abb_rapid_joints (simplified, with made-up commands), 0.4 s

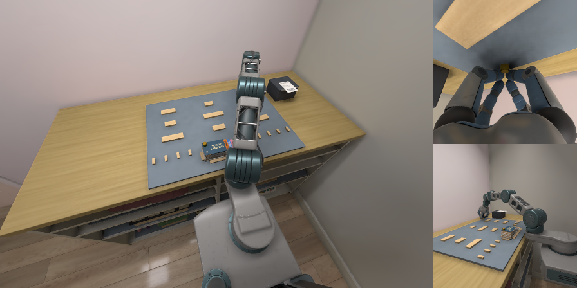R joints 5 20 52 49 4 44 -41, 823 -309 993, 50 -29 -82, 86 29 42, 12, tips 0 -15 157, 15 0 157, 0 15 158, -15 0 157. Torso joints 580. Base. Head -17 53. Camera 11 142 1544, 58 -17 -80, -29 -96 0
MoveAbsJ [4.6,20.1,52.0,48.7,4.2,44.3,-41.4], v10, fine, tool0;
g_MoveTo 11.6;
Set_thumb [0.0,-15.2,157.4];
Set_index [15.4,0.0,157.2];
Set_middle [0.0,15.4,157.7];
Set_ring [-15.4,0.0,157.2];
Set_torso [580.4];
Set_base [0.0,0.0,0.0];
Set_head [-16.6,53.1];

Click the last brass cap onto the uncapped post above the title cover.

MoveAbsJ [4.2,20.5,51.6,49.5,4.2,44.0,-41.4], v10, fine, tool0;
g_MoveTo 11.7;
Set_thumb [0.0,-15.4,157.5];
Set_index [15.9,0.0,157.4];
Set_middle [0.0,15.9,157.2];
Set_ring [-15.9,0.0,157.5];
